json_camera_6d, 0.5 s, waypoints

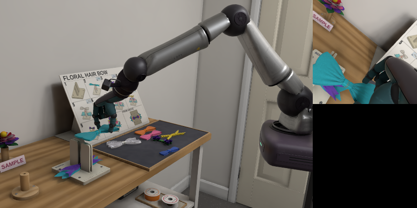R -174 77 1069, -5 97 25, -83 -18 53, 24, tips 15 20 124, 15 72 126, 6 45 63, -11 42 56, -22 42 51. Base. Camera 489, 5 -97 -25
{"arm": {"position": [-0.174, 0.077, 1.069], "rotation": [-0.559, 0.182, -0.809, -0.828, -0.177, 0.532], "gripper": 0.024, "thumb": [0.015, 0.020, 0.124], "index": [0.015, 0.072, 0.126], "middle": [0.006, 0.045, 0.063], "ring": [-0.011, 0.042, 0.056], "little": [-0.022, 0.042, 0.051]}, "base": [0.000, 0.000, 0.000]}

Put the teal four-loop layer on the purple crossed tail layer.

{"arm": {"position": [-0.220, 0.088, 1.035], "rotation": [-0.559, 0.179, -0.810, -0.828, -0.181, 0.531], "gripper": 0.009, "thumb": [0.016, 0.032, 0.122], "index": [0.016, 0.061, 0.123], "middle": [0.006, 0.045, 0.063], "ring": [-0.011, 0.043, 0.056], "little": [-0.022, 0.042, 0.051]}, "base": [0.000, 0.000, 0.000]}
